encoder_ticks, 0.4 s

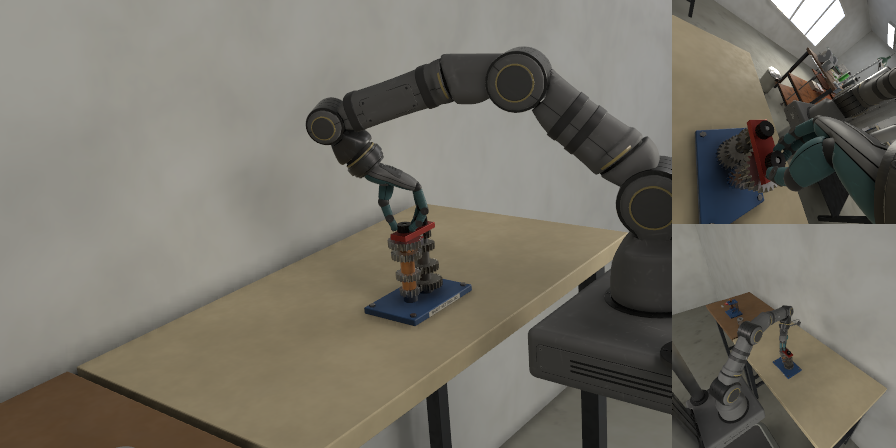R joints -18 39 5 67 -11 110 167, 448 107 152, 0 0 -100, -81 -58 0, 17, tips 13 23 104, 20 54 105, 5 53 105. Torso joints 542. Base. Camera -443 1202 624, 66 -69 -31, -74 -66 -11
1843,2495,2100,2808,1920,3299,3942,17,13,23,104,20,54,105,5,53,105,542,0,0,2048

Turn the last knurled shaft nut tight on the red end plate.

1820,2442,2123,2887,1809,3239,3779,23,13,20,104,20,57,105,5,55,105,542,0,0,2048
